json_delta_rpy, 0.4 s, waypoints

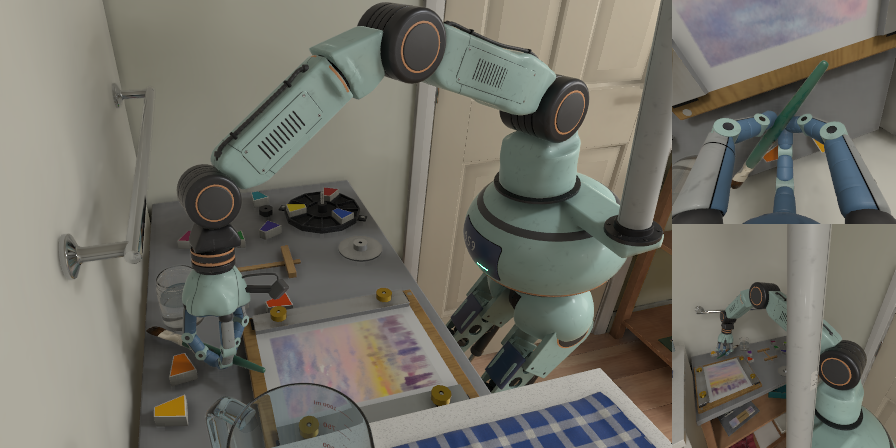R 617 228 861, 6 19 -98, 71 68 18, 7, tips 0 -17 147, 6 6 143, -7 6 143. Base. Camera 598 806 1425, -23 -83 -51, -96 26 0

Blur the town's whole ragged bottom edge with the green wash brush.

{"arm": {"position": {"x": -3.6, "y": -0.2, "z": 50.3}, "grip": 0.00, "thumb": {"thumb_x": 0.0, "thumb_y": 17.2, "thumb_z": -8.4}, "index": {"index_x": -4.0, "index_y": -11.2, "index_z": -5.1}, "middle": {"middle_x": 4.0, "middle_y": -11.2, "middle_z": -5.1}}}
